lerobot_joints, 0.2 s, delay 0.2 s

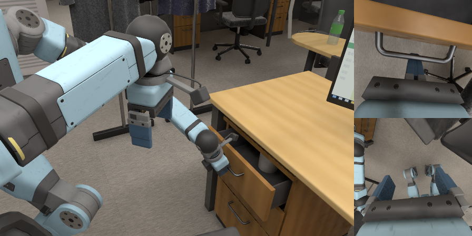R joints 95 9 -82 83 -86 99 -105, 588 48 977, 0 0 -100, 0 -100 0, 94. L joints 45 40 -63 76 34 -73 83, 687 405 569, 30 30 -91, 71 -71 0, 0. Torso joints 132. Camera 789 -377 1297, -28 79 -54, 94 34 0
{"right_j1.pos": 94.8, "right_j2.pos": 8.6, "right_j3.pos": -82.0, "right_j4.pos": 83.0, "right_j5.pos": -86.3, "right_j6.pos": 99.2, "right_j7.pos": -104.9, "right_grip.pos": 100, "left_j1.pos": 45.4, "left_j2.pos": 39.9, "left_j3.pos": -63.2, "left_j4.pos": 75.9, "left_j5.pos": 33.7, "left_j6.pos": -73.1, "left_j7.pos": 82.7, "left_grip.pos": 0, "t1.pos": 132.0}

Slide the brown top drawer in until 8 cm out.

{"right_j1.pos": 94.8, "right_j2.pos": 8.6, "right_j3.pos": -82.1, "right_j4.pos": 83.0, "right_j5.pos": -86.3, "right_j6.pos": 99.2, "right_j7.pos": -104.9, "right_grip.pos": 100, "left_j1.pos": 44.8, "left_j2.pos": 40.7, "left_j3.pos": -63.8, "left_j4.pos": 79.6, "left_j5.pos": 33.1, "left_j6.pos": -75.0, "left_j7.pos": 85.1, "left_grip.pos": 15, "t1.pos": 132.4}
